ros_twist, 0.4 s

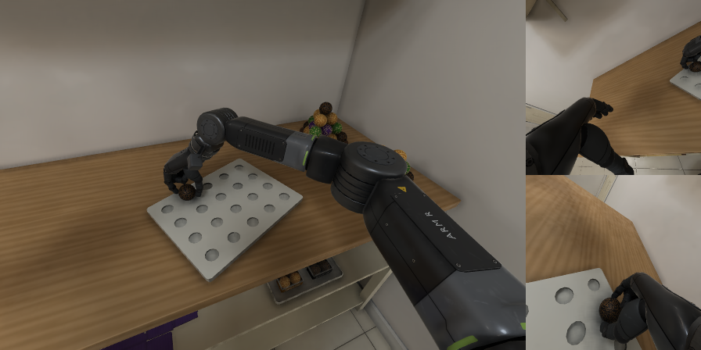R 606 57 35, 0 0 -100, 38 92 0, 30, tips 15 15 124, 15 76 125, 7 43 74, -10 40 66, -22 39 59. L 318 283 242, 0 0 -100, -88 -48 0, 96, tips 15 12 123, 21 -106 124, 4 -106 125, -13 -107 122, -28 -104 102. Base. Head -15 33. Camera 140 -21 451, 74 -21 -63, -25 -97 3

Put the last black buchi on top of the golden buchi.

right_twist: {linear: {x: 0.001, y: -0.001, z: 0.012}, angular: {x: 0.00, y: 0.00, z: 0.00}}
right_gripper: {position: 0.013}
right_thumb: {thumb_x: 0.001, thumb_y: 0.011, thumb_z: -0.001}
right_index: {index_x: 0.001, index_y: -0.014, index_z: -0.001}
right_middle: {middle_x: 0.000, middle_y: 0.000, middle_z: 0.000}
right_ring: {ring_x: 0.000, ring_y: 0.000, ring_z: -0.003}
right_little: {little_x: 0.000, little_y: 0.000, little_z: 0.000}
left_twist: {linear: {x: -0.001, y: 0.000, z: 0.000}, angular: {x: 0.00, y: 0.00, z: 0.00}}
left_gripper: {position: 0.096}
left_thumb: {thumb_x: 0.000, thumb_y: 0.000, thumb_z: 0.000}
left_index: {index_x: 0.000, index_y: 0.000, index_z: 0.000}
left_middle: {middle_x: 0.000, middle_y: 0.000, middle_z: 0.000}
left_ring: {ring_x: 0.000, ring_y: 0.000, ring_z: 0.000}
left_little: {little_x: 0.000, little_y: 0.000, little_z: 0.000}
cmd_vel: {linear: {x: 0.000, y: 0.000}, angular: {z: 0.000}}
head: {pan: 0.00, tilt: 0.00}
